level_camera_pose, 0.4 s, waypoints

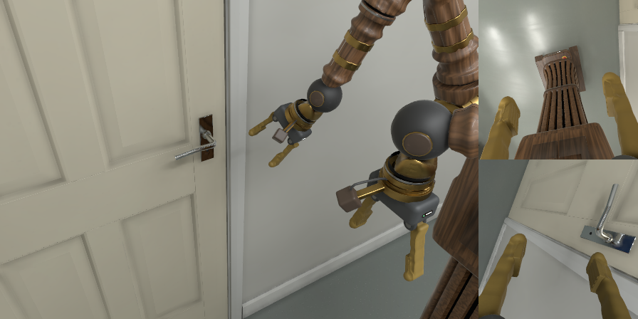R 69 616 824, -54 81 23, -53 -54 65, 75. L 225 500 424, 0 100 0, -50 1 87, 100. Camera 1701, 1 62 78, 100 -1 0
R517654456446581523447446565075 L556625356500600500450501587100

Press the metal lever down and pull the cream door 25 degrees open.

R501661461419552526463419546067
